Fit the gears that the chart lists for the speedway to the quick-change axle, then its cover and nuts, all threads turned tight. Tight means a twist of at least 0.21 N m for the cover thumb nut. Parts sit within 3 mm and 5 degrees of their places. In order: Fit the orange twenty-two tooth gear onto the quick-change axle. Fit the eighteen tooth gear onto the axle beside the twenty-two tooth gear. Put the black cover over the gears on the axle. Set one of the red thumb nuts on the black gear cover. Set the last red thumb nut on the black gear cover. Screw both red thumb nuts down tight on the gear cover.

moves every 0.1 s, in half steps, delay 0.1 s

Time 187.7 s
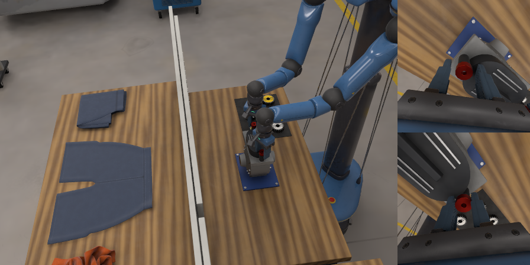C546 R543840583500600500409500541041e594800641 L548840538500600500443500582046e624785562

hold
R500500500498500501500 L500498500498500501500
R500492500491500504500 L500492500495500509500
R500482500482500509500 L500484500488500517500
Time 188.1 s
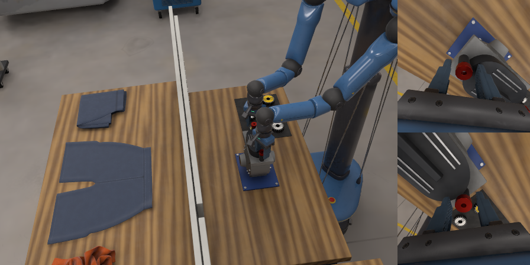C546 R543839583500600499409500541046e594800641 L548840538499600499444500583046e624785562

R503476501475500512500 L500474500482500524500
R504470503469500515500 L504468503482500528500
R511466510467498514500 L516466506481498529500
R524464522468496513500 L533466509480496527500
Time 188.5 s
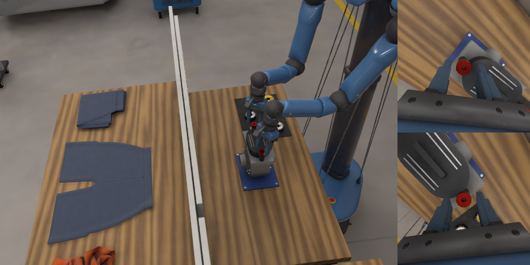C546 R544833583489596475408500540046e602805652 L549833538477596485443500582046e637795568

R543464544473494513500 L560466514482492524500
R559466560476490511500 L583466521485490520500
R564468565479488508500 L590468522486488518500
R562470561481490507500 L585470522487488515500
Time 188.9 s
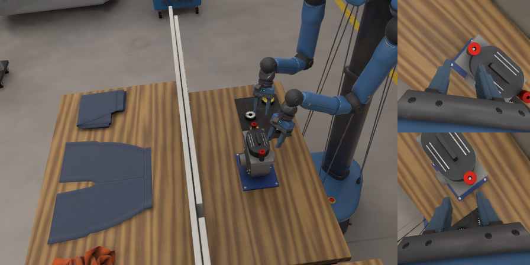C546 R555825595484589457406500534046e619807669 L565825542463588471438500578046e658804575

R549476548485492505500 L568476517490492511500
R534484535490494502500 L547484511493494508500
R517492516 L521494503495496504500
L504502500
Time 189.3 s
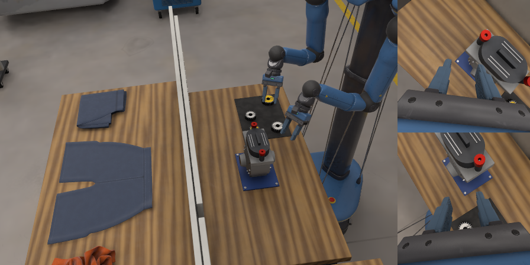C546 R564821604484584449405500530046e630806677 L576821545459584464434500575046e670806578

R496502497500500500500
R497502499
hold
hold
